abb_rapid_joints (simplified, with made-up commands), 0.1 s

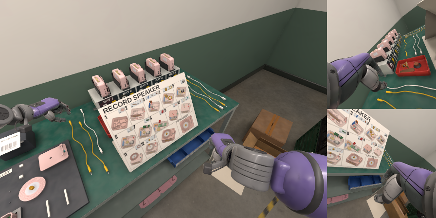R joints 51 57 -75 136 10 -80 79, 366 -149 148, 10 0 -99, 99 1 10, 26, tips 15 18 125, 15 75 125, 6 44 74, -10 40 66. L joints 16 64 -9 80 95 -32 -38, 493 470 159, 31 -8 -95, -92 23 -32, 10, tips 15 -29 124, 15 -64 125, 6 -44 74, -10 -40 66. Torso joints 523. Base. Head 5 45. Camera 105 6 622, 71 6 -70, 8 -100 0
T_ROB_R: MoveAbsJ [51.2,56.6,-74.9,136.1,9.9,-80.1,79.4], v10, fine, tool0;
T_ROB_R: g_MoveTo 26.4;
T_ROB_R: Set_thumb [15.1,18.2,124.6];
T_ROB_R: Set_index [15.1,75.2,125.0];
T_ROB_R: Set_middle [6.4,43.9,73.9];
T_ROB_R: Set_ring [-9.9,40.2,65.8];
T_ROB_L: MoveAbsJ [15.9,64.1,-8.6,80.1,95.5,-32.5,-37.7], v10, fine, tool0;
T_ROB_L: g_MoveTo 9.8;
T_ROB_L: Set_thumb [14.9,-29.3,124.4];
T_ROB_L: Set_index [15.4,-64.0,125.2];
T_ROB_L: Set_middle [6.5,-44.1,73.9];
T_ROB_L: Set_ring [-10.1,-40.3,66.3];
Set_torso [523.5];
Set_base [0.0,0.0,0.0];
Set_head [4.6,44.8];

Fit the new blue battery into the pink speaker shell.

T_ROB_R: MoveAbsJ [51.2,56.6,-75.0,136.3,9.7,-80.2,79.5], v300, fine, tool0;
T_ROB_R: g_MoveTo 26.9;
T_ROB_R: Set_thumb [15.2,17.7,124.8];
T_ROB_R: Set_index [15.1,75.1,125.0];
T_ROB_R: Set_middle [5.7,44.1,73.4];
T_ROB_R: Set_ring [-9.9,40.3,65.1];
T_ROB_L: MoveAbsJ [15.6,64.3,-8.4,80.3,95.6,-32.4,-37.7], v500, fine, tool0;
T_ROB_L: g_MoveTo 9.2;
T_ROB_L: Set_thumb [15.5,-29.3,124.2];
T_ROB_L: Set_index [15.4,-64.1,125.4];
T_ROB_L: Set_middle [6.4,-44.0,73.9];
T_ROB_L: Set_ring [-10.2,-40.3,66.4];
Set_base [-20.4,21.5,6.1];
